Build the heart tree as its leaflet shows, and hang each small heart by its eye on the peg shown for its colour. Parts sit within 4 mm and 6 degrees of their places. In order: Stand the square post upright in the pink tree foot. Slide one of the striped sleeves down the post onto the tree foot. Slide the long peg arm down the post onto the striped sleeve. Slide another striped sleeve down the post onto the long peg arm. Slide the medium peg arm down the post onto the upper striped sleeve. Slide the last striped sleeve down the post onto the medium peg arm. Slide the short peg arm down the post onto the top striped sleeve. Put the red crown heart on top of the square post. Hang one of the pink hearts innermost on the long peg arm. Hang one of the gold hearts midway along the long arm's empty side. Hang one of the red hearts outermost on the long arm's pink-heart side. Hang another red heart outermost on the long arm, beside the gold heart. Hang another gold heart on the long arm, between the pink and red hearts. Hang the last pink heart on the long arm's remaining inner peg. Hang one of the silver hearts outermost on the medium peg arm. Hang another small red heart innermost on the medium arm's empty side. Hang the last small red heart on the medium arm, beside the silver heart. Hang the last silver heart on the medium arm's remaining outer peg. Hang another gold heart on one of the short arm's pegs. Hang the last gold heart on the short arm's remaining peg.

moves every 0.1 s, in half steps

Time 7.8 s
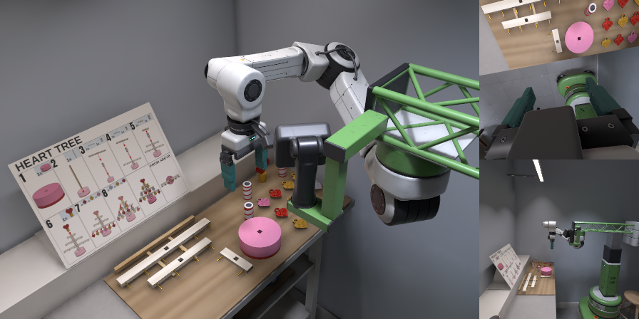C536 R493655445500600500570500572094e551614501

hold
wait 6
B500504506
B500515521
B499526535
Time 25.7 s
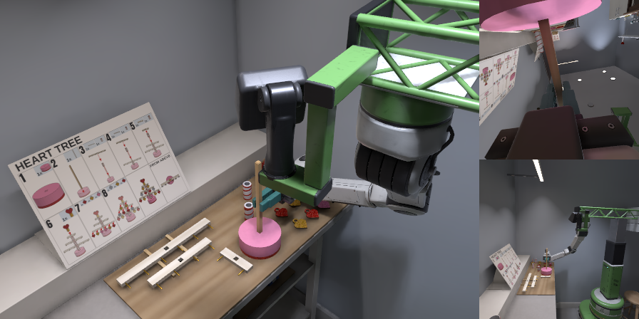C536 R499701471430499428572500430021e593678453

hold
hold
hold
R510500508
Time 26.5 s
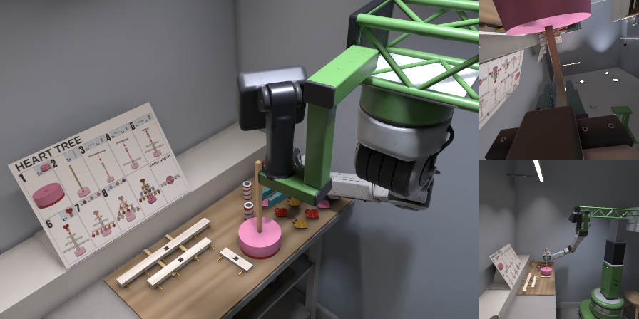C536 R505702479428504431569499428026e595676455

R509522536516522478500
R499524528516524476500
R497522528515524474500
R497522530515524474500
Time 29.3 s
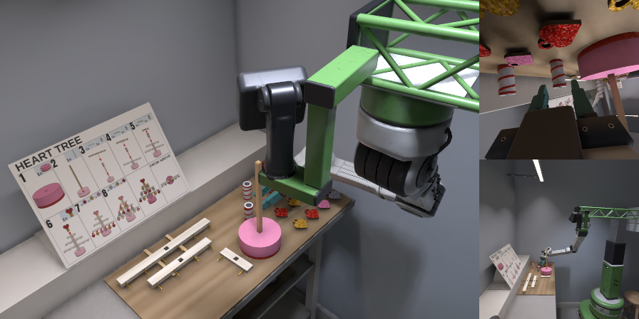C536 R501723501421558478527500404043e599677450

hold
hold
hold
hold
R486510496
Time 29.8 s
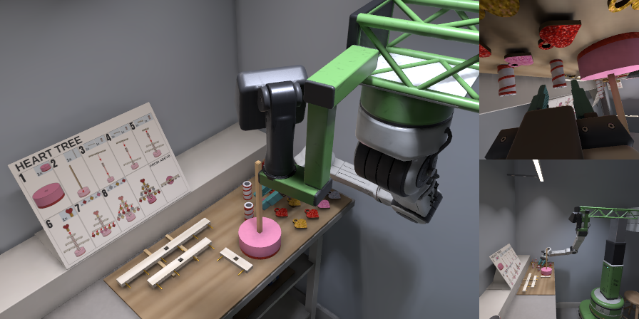C536 R501723501421558478527500404043e597680448

R472520493
R468522491
R472520491
R476518492
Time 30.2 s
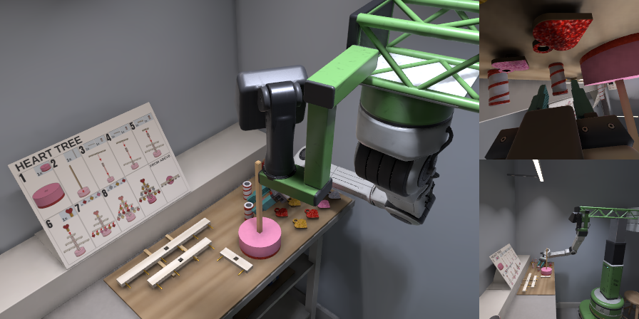C536 R495727499421558478527500404043e592682449

R480516494
R488508496
R496502498
hold
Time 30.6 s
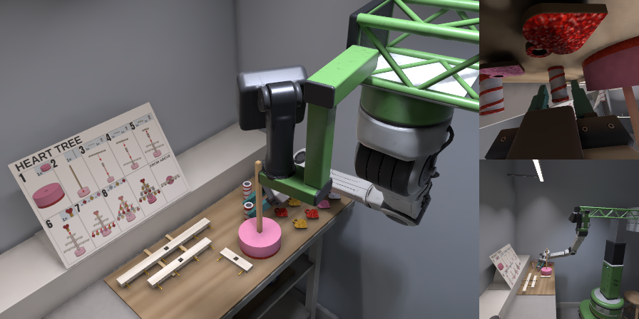C536 R492730498421558478527500404043e591682449

R500500500500500500496
hold
hold
hold
R500500500500500500496
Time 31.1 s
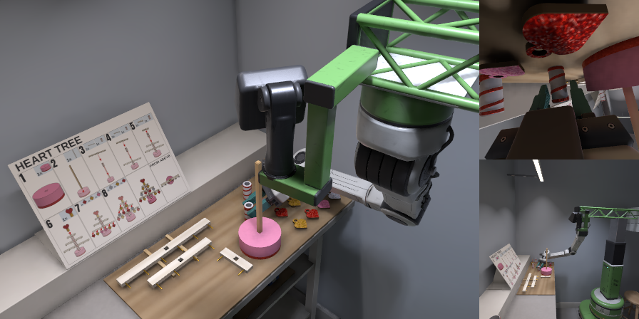C536 R492730498421558478527500404035e590682449

hold
R500498500500500500496
hold
R502500500500500500496
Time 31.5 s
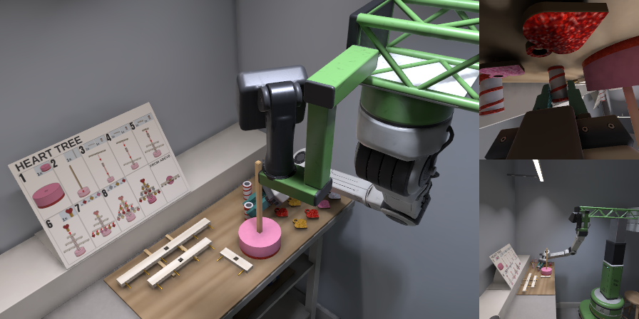C536 R492730498421558478527500404031e590682449

hold
R500500500500500500496
hold
R500496500
R500476500e504500498
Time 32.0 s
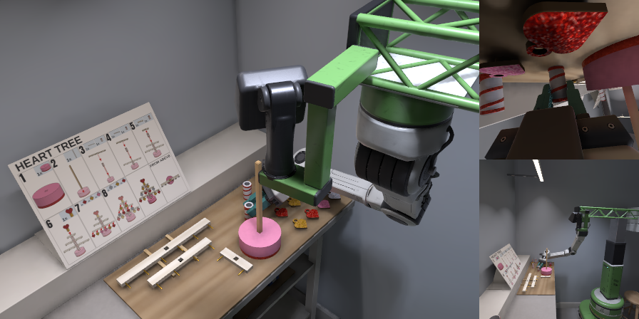C536 R492729498421558478527500404029e591682449

R500450498
R500420496
R502400494
R502390490
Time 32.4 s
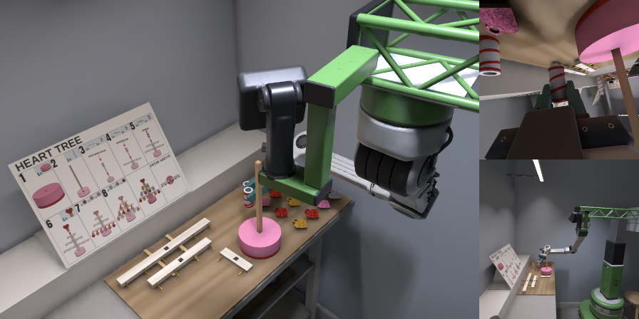C536 R492714498421558478527500404029e595679451

R502390484
R502390480
R502390478
R502390478
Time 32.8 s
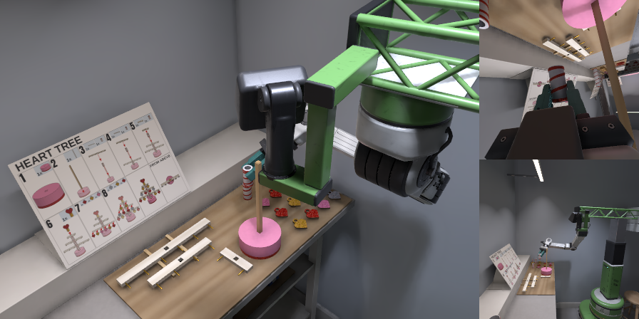C536 R492687493422558478527500404029e602671456

R501392474
R503396464
R503398456
R505404446
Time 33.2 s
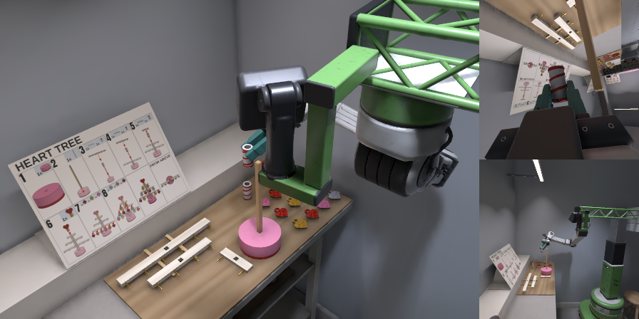C536 R493668487421558478527500404029e606662461

R505412438
R505420436
R505434440
R503472458
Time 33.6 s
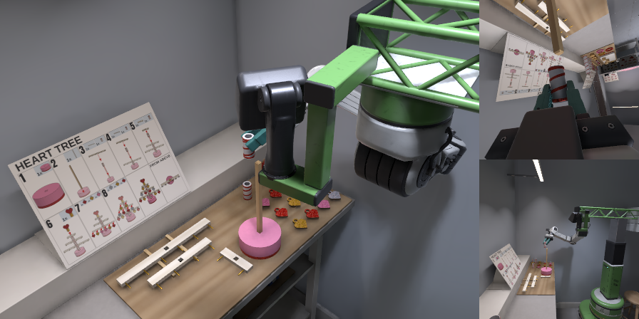C536 R494651473422558478527500404029e610654463

R502508478
R500516492
hold
R500500500500500500500
hold
R502500500
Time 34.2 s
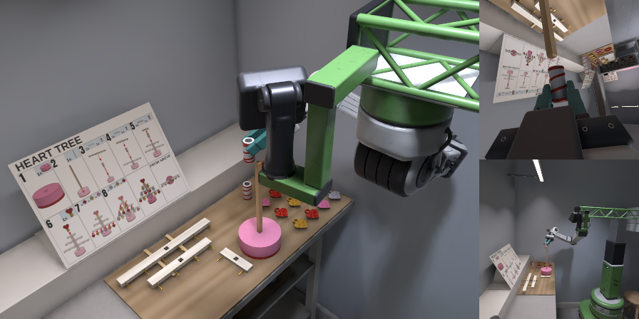C536 R494652470421557478527500404029e611656462

R512500504
R524500508
R528500509
R522502508
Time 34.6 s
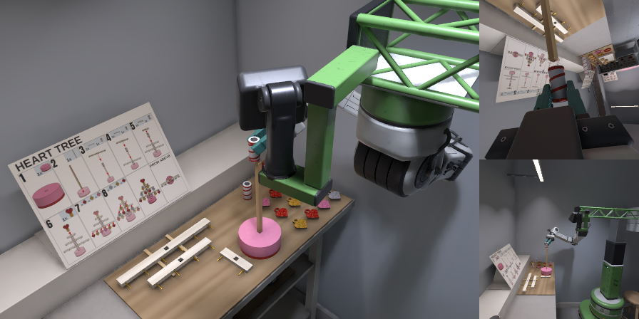C536 R498652472421557478527500404029e613656459

R512508504
R504512500
R502514500
R500518500
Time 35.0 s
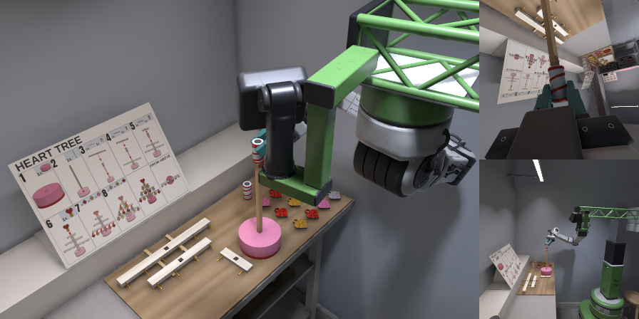C536 R500654472421557478527500404029e614658457

R500532500
R500548500
R500564500
R500578500e493548458
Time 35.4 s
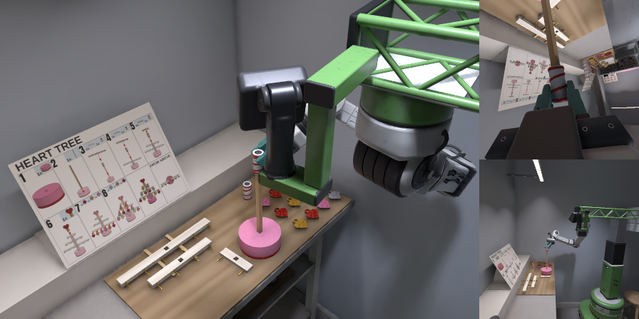C536 R500664472421557478527500404029e614664452

R500584500e491548454
R500584500e493542456
R502584500e493536458
R502586500e493534460
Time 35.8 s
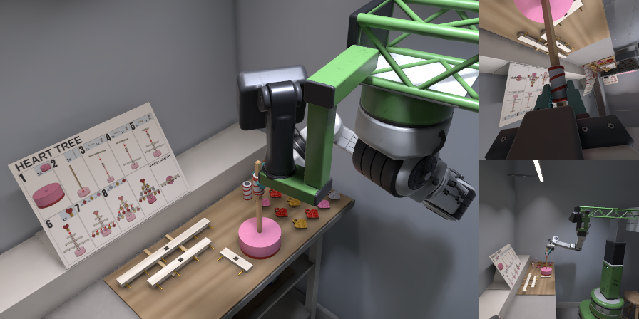C536 R499683472421557478527500404029e612674442

R500586498e491532462
R500584500e489530466
R500584500e489526468
R502584500e487524470
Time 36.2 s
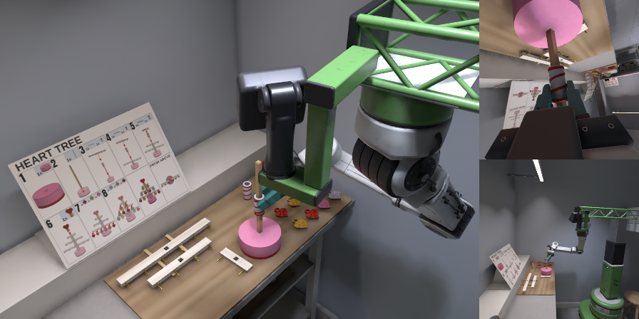C536 R499701472421557477527500404029e609680434

R500574500e487520474
R500562500e488516480
R502546500e492512486
R502530500
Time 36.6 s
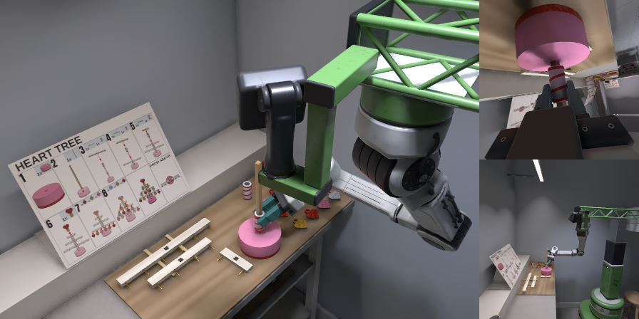C536 R500715472421557478527500404029e607684429

R500514500
hold
hold
hold
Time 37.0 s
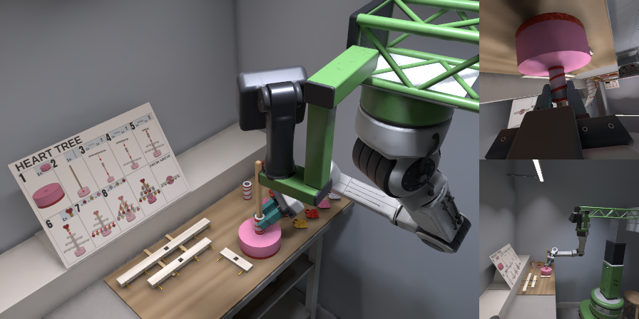C536 R499717472421557478527500404029e606685429

R500500500500500500513
hold
hold
hold
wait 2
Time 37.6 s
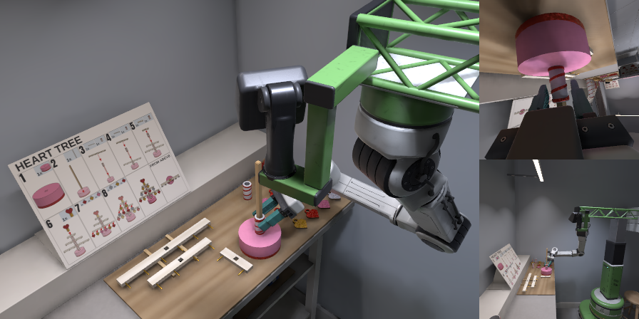C536 R499717472421557478527500404042e606685429

R502498500
R514488504
R532476511500500500497
R537462527500498498500
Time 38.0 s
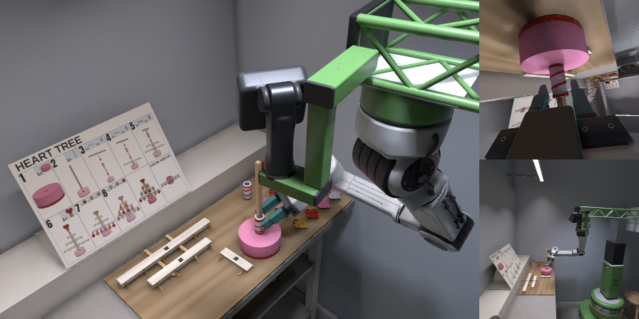C536 R503715473421557478527500404042e609683429

R531454545500494498500
R493472554502488498500
R449500555502484498500
R419528540502484498500
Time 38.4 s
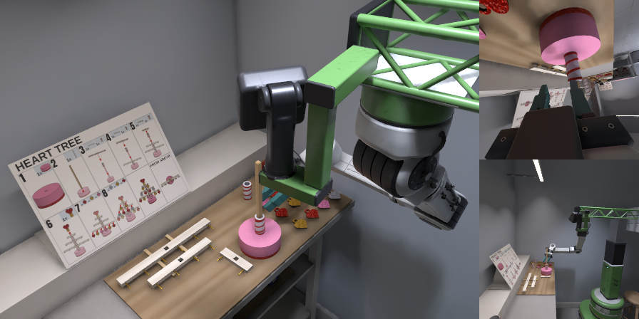C536 R502709484424559472535500406039e606678443

R410542522504484498500
R406542498504486498500
R402534480502486496500
R400528476502482496500
